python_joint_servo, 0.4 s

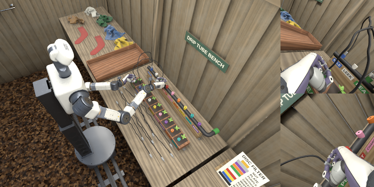R joints 38 9 -38 65 -27 -24 144, 780 -49 995, 67 71 -19, 71 -70 -8, 0, tips 18 36 105, 19 57 107, 7 45 63, -10 43 55, -22 42 50. L joints 1 8 -29 97 -62 -41 150, 595 104 924, 85 -46 -25, -49 -87 -5, 0, tips 22 -37 106, 18 -58 110, 7 -46 62, -10 -44 55, -22 -42 50. Torso joints 786. Base. Camera 95 -919 2204, 28 53 -80, 88 -48 -1
right.servo_j([0.658, 0.153, -0.663, 1.134, -0.476, -0.424, 2.518])
right.gripper.move(0.000)
right.move_thumb(0.018, 0.036, 0.105)
right.move_index(0.019, 0.057, 0.107)
right.move_middle(0.007, 0.045, 0.063)
right.move_ring(-0.010, 0.043, 0.055)
right.move_little(-0.022, 0.042, 0.050)
left.servo_j([0.025, 0.131, -0.498, 1.687, -1.079, -0.708, 2.612])
left.gripper.move(0.000)
left.move_thumb(0.022, -0.037, 0.106)
left.move_index(0.018, -0.058, 0.110)
left.move_middle(0.007, -0.046, 0.062)
left.move_ring(-0.010, -0.044, 0.055)
left.move_little(-0.022, -0.042, 0.050)
torso.move(0.786)
base.move(0.000, 0.000, 0.000)

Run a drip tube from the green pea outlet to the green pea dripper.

right.servo_j([0.654, 0.139, -0.656, 1.104, -0.494, -0.411, 2.528])
right.move_thumb(0.021, 0.060, 0.093)
right.move_index(0.026, 0.031, 0.082)
right.move_ring(-0.010, 0.044, 0.055)
right.move_little(-0.021, 0.042, 0.050)
left.servo_j([0.034, 0.126, -0.504, 1.639, -1.116, -0.697, 2.662])
left.move_thumb(0.023, -0.062, 0.088)
left.move_index(0.025, -0.031, 0.089)
left.move_middle(0.007, -0.045, 0.063)
left.move_ring(-0.010, -0.043, 0.055)
